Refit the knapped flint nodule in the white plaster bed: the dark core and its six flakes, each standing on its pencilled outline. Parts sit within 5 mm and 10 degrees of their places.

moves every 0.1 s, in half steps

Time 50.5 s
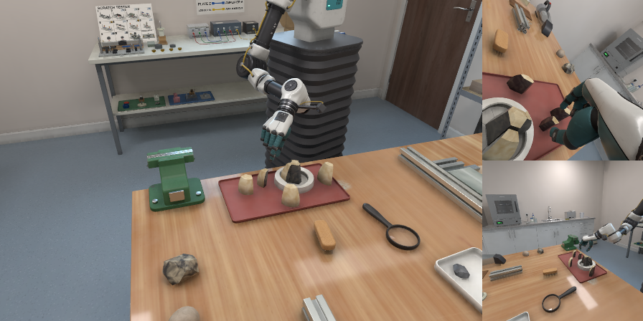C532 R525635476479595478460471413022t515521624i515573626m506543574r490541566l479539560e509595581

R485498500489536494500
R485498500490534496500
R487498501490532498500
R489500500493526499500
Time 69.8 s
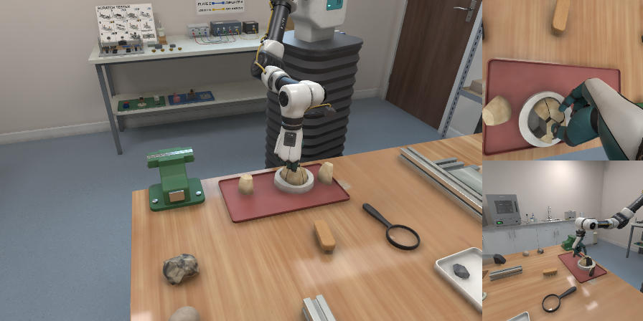C532 R540637469517586549474552418011t515528624i515566626m506542571r490540564l479539558e522585546

R528480510484512513500m500501502
R539486516477516518500
R544488516476516521500
R546492516474518522500m500501501
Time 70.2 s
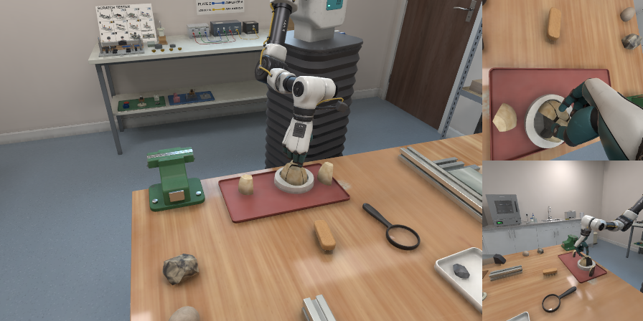C532 R545635470512592537463539416012t515528624i515566626m506542573r490540566l478539559e527590551

R545494514475518523500m500501501
R545496514476518525500m500501501
R547494515478518524500
R547496515478518526500
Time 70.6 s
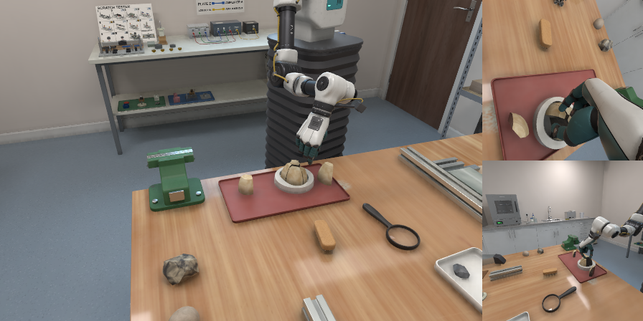C532 R554634472501598521448518417012t515528624i516566626m506543574r490540566l478539559e542596559

R547496515478518526500
R547496515479518528500
R547496513481518527500
R546498511481518527500
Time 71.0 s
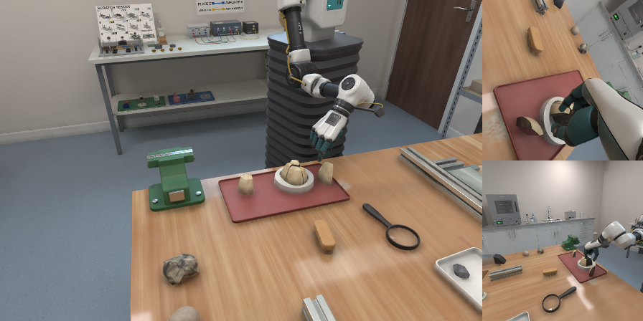C532 R562634474484598508436496423012t515528624i516566626m506543574r490540566l478539559e558597564

R544500512483518527500
R540500512485516526500
R535500511488514522500
R527502508491510519500
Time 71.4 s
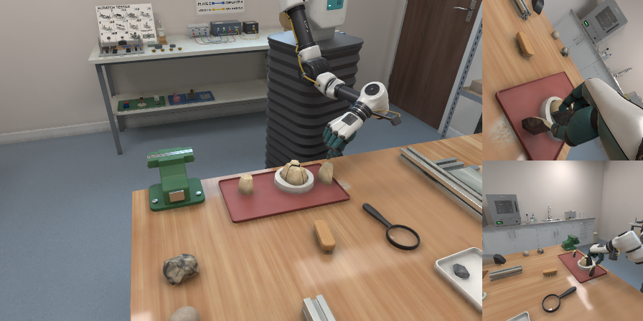C532 R571634476465594499430474433012t515528624i516566626m506543574r490540566l478539559e569594565

R520504507493508514500
R510502504
hold
hold
R501496502500500500500
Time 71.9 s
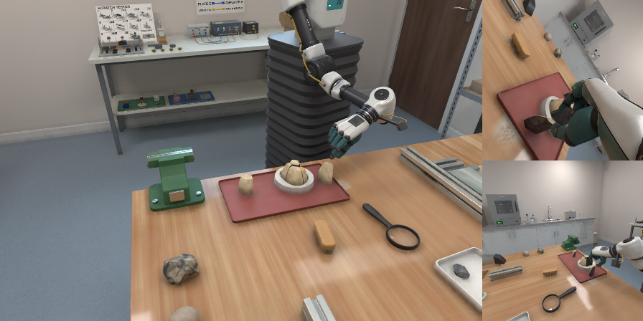C532 R573635476460591498430467437012t515528624i516566626m506543574r490540566l478539559e572593564

hold
hold
R493514503t500496500i500504500
R484532504
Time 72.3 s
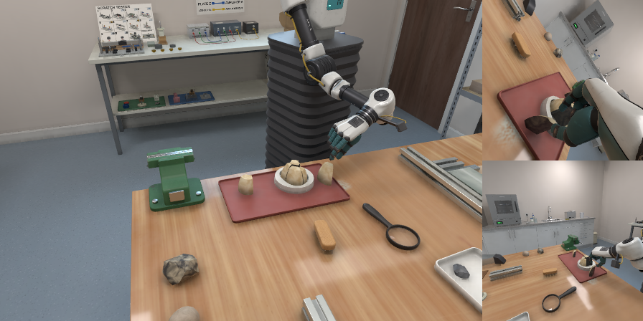C532 R573637476459591498430467437015t515526624i516568626m506543574r490540566l478539559e572593563

R478544505t500496500
R479542502
R483536501
R487526501
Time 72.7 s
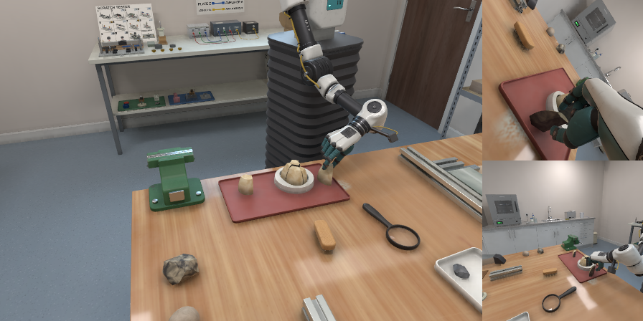C532 R569646476459591498430467437019t515523624i516570626m506544574r490540566l478539559e570594563

hold
R499502503
hold
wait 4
R500496504
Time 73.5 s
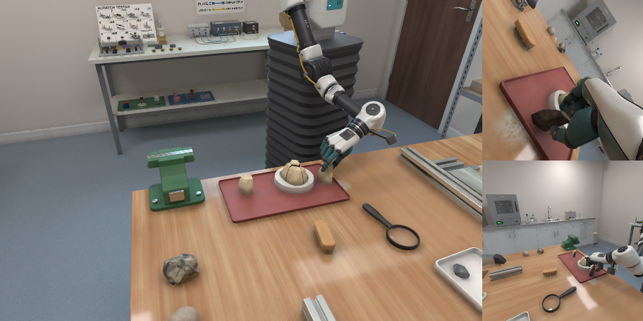C532 R568647476460591498430467437019t515523624i516570626m506544574r490540566l478539559e569594563

hold
hold
R501496502
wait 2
Rt500506500i500495500
hold
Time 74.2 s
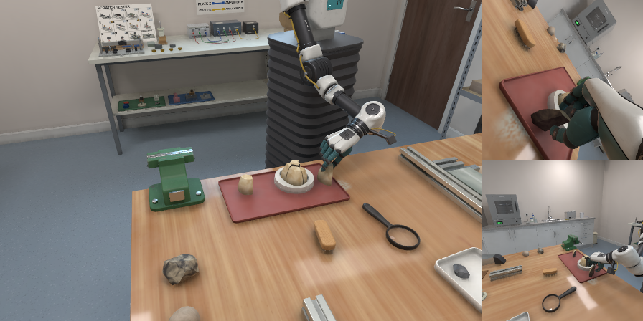C532 R568647476460591498430467437019t515523624i516570626m506544574r490540566l478539559e569594563

Rt500506500i500495500
Rt500505500i500494500
Rt500504500i500495500
Rt500504500i500494500
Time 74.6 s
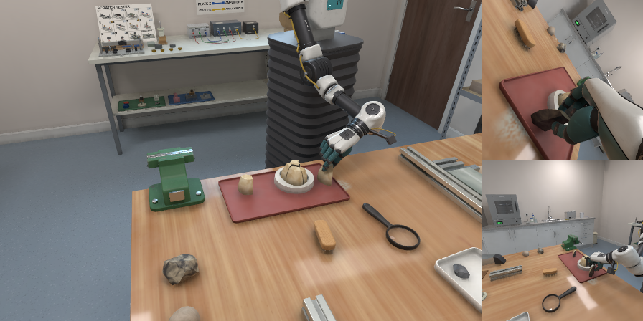C532 R568647476460591498430467437008t515530625i516563626m506544574r490540566l478539559e569594563

Rt500503499i500496499
Rt500508498i501491497m500500498r500500498l501500499
Rt501513496i502486495m500500497r500500497l501501497
Rt501514495m500500497
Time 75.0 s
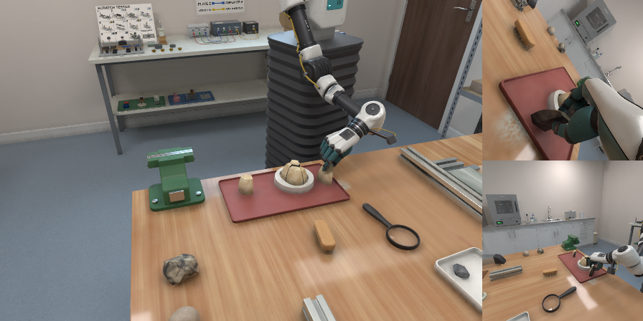C532 R568647476460591498430467437006t515531625i515561625m506544572r490540564l479539558e569594563

R501494502t501516495i502486495m500500497r500500497l501500497
R501490502m500500497r500500497l500500498
R501480502t501515496m500500497l500500498
R502470504m500500497r500500497l500500498
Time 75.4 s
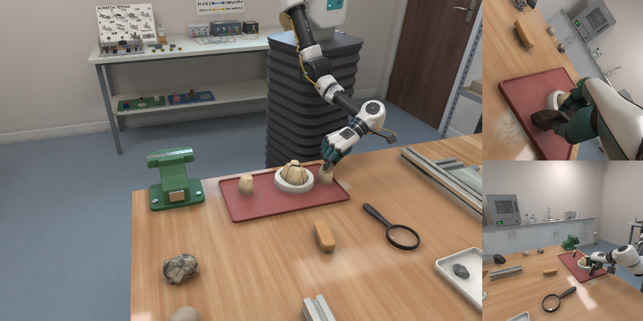C532 R568646476460591498430467437005t515532624i515561625m507544569r490540561l479540555e569594563

R502456504
R502440504m500500497r500501497l500501498
R501424502
R501416502m500500497l500501498
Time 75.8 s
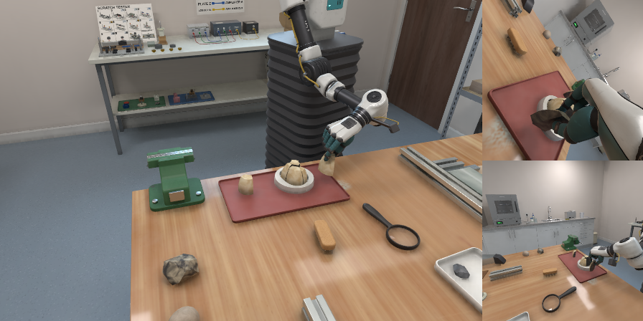C532 R568635476460591498430467437005t515532624i515561625m507544565r490541558l479540552e569595565

R501418502r499501499l500501499
R502424504
R502444504m500501499r500501499l500501499
R501470502
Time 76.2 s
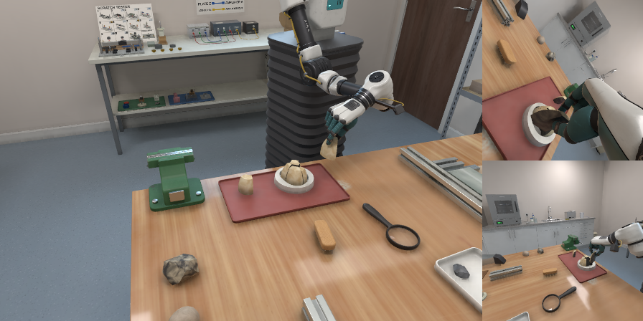C532 R568621476460592498430468437006t515532624i515561625m507544563r490542557l478542551e569594565

hold
hold
hold
hold
B499499501
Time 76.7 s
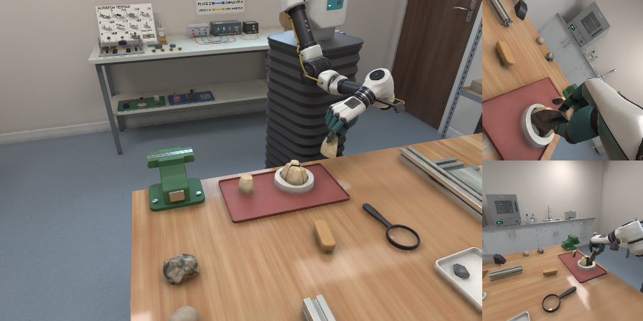C532 R568621476460591498430467437006t515532624i515561625m507545563r490542556l478542551e570594564

B497496504
B494493507
R497496503 B491491509
B488488511
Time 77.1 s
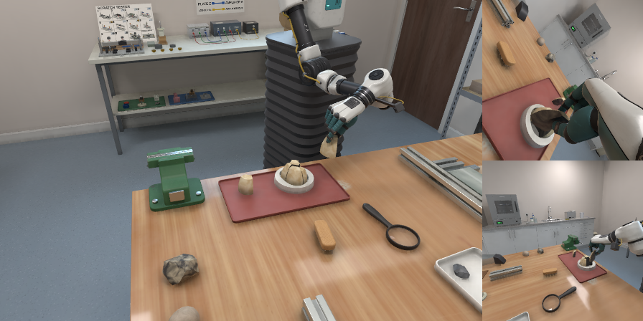C532 R568621477459591497431467436006t515532624i515561625m507545563r490542556l478542551e567594565

B486485514
B484483517
B482480519
B480477521
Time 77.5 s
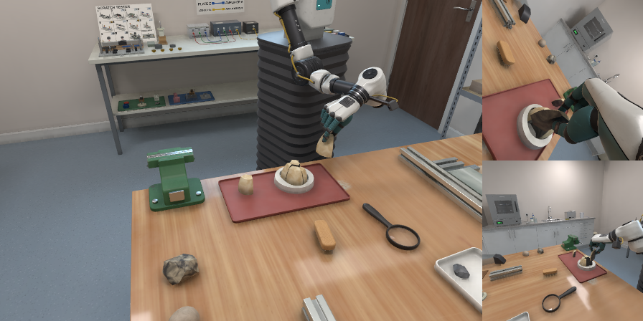C532 R565621478460591495434467433006t515532624i515561625m507545563r490542556l478542551e560594566

B478475524
B476473526
B474471528
B472469529
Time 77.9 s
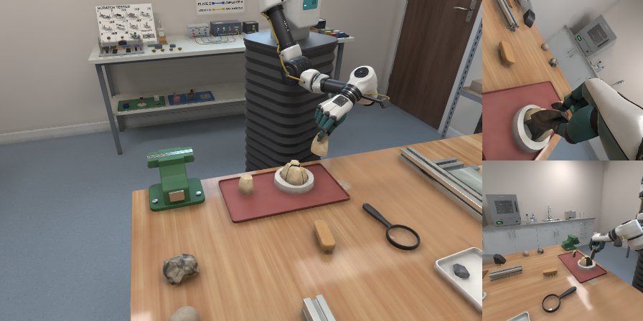C532 R561621479460591492439467428006t515532624i515561625m507545563r490542556l478542551e549594567

B471468531
B469465533
B468464534
B467463534
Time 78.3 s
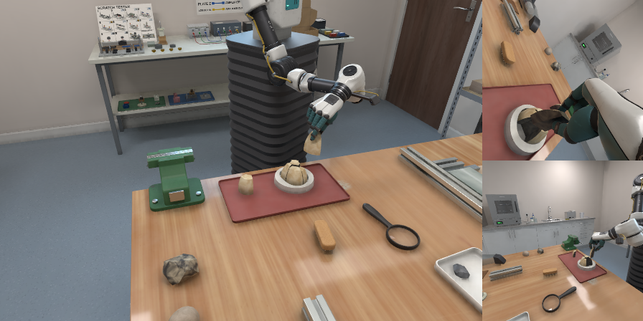C532 R555621481461591488446467422006t515532624i515561625m507545563r490542556l478542551e536594567

B467462536
B466461537
B465461537
B465460537
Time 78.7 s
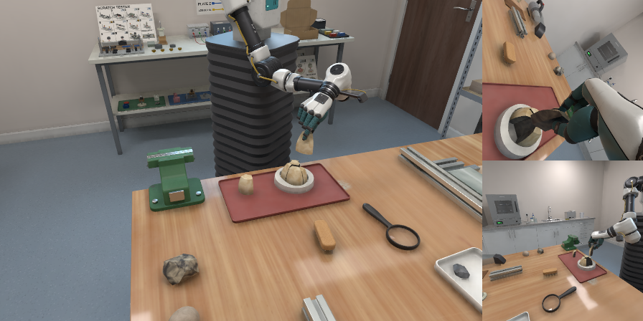C532 R549621482463591484455467417006t515532624i515561625m507545563r490542556l478542551e520594566

B465460538
B465460538
B465460537
B465460538
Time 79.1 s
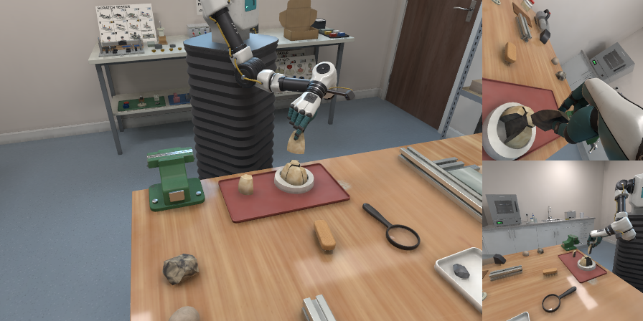C532 R542621483465591480464467413006t515532624i515561625m507545563r490542556l478542551e504594562

B465461537
B466462536
B468463534
B468464534
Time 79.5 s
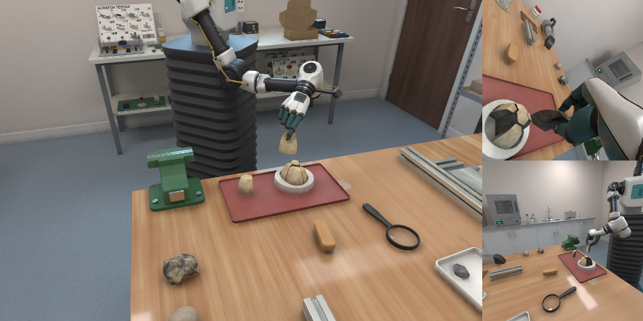C532 R535620482467591477474467409006t515532624i515561625m507545563r490542556l478542551e490594557

B470466533
B471467532
B472469530
B474471527
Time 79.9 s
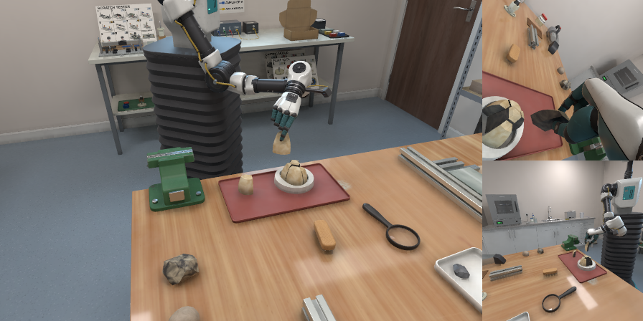C532 R530621481469591474482467407006t515532624i515561625m507545563r490542556l478542551e478594552

B475473526
B478475523
B480478521
B482480519
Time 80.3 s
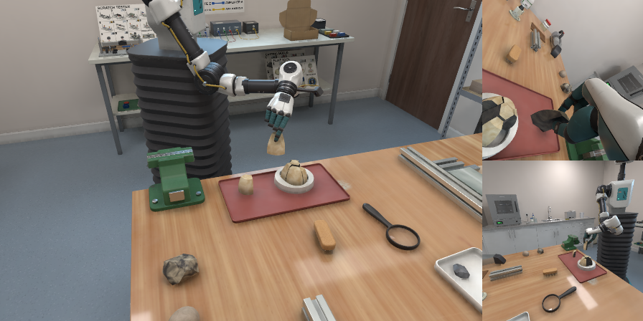C532 R525620480471591472489467406006t515532624i515561625m507545563r490542556l478542551e468594547

B484483517
B486485515
B488488512
B491490509
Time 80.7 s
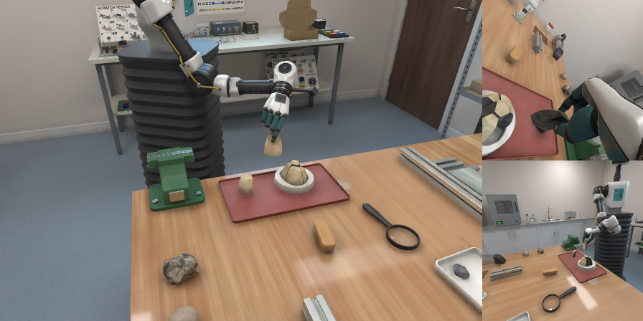C532 R523621480472591470493467406006t515532624i515561625m507545563r490542556l478542551e463594544

B494493507
B497496504
hold
hold
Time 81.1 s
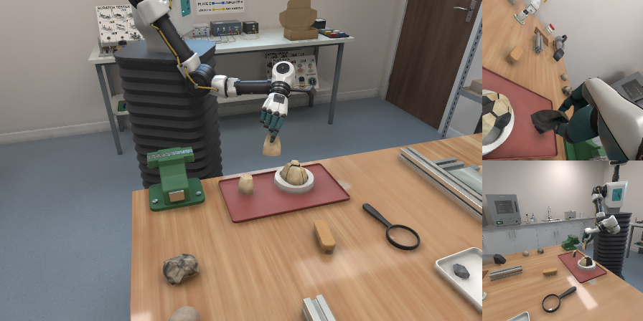C532 R522621479473591470495467406006t515532624i515561625m507545563r490542556l478542551e461594543

hold
hold
hold
R503488503502490499500
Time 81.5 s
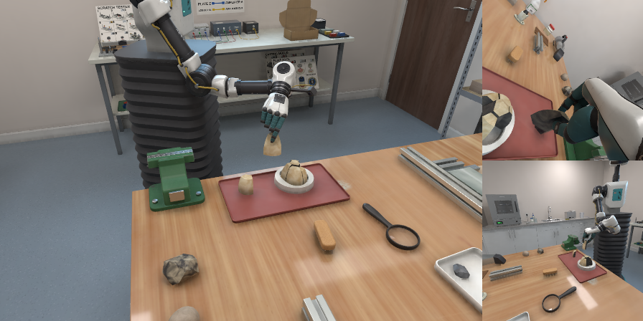C532 R522621480473591470495467406006t515532624i515561625m507545563r490542556l478542551e461594543

R510482504504480500500
R518484506504470500500
R519490505506464500500
R521496504507460501500
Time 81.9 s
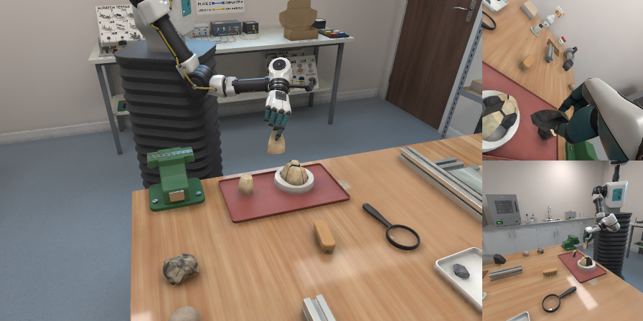C532 R526619480478592469512471405006t515532624i515561625m507545563r490542556l478542551e459596544

R523496503507460501500
R523498503505460502500
R523496503505460502500
R523498503505460502500
